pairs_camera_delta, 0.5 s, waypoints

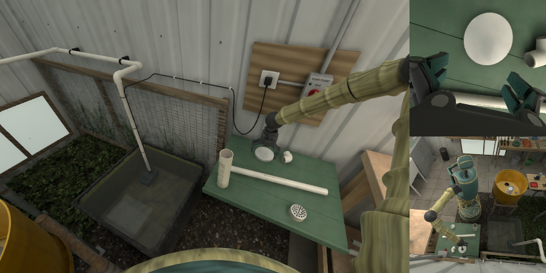R 339 95 943, 0 75 66, 90 28 -33, 112. Base. Head -9 41. Camera 1494, 0 -75 -66

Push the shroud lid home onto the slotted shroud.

position x=+10 y=+44 z=+45 rotation rx=+0.1 ry=+0.0 rz=+0.0 | base forward=+0 left=+0 turn_left=+0.0 | head pan=+0.1 tilt=+0.0
